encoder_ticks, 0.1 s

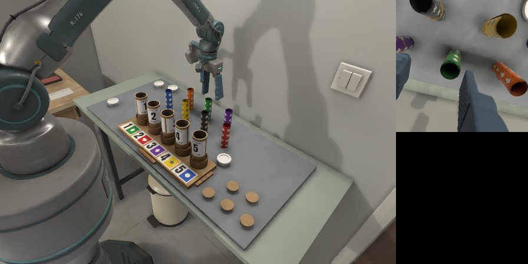R joints -20 50 83 0 47 2, 629 222 146, -1 0 -100, -31 95 0, 64. Torso joints 326. Base. Camera 191 -571 667, 35 69 -63, 90 -43 3
1817,2614,2997,2052,2581,2071,64,326,0,0,2048

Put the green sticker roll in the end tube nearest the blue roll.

1817,2619,2998,2051,2577,2071,64,326,0,0,2048
